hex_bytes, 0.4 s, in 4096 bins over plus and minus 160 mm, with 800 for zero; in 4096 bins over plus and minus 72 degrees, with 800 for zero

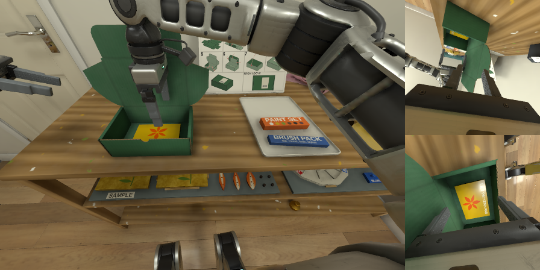R -111 216 312, 0 100 0, 2 0 -100, 110. L -374 154 316, 86 42 29, -32 0 95, 44. Base. Head -8 46. Camera 1142, 0 72 69, 100 0 0

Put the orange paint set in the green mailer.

D318427977FD8097FF4CD800800800800800800992800800800800800
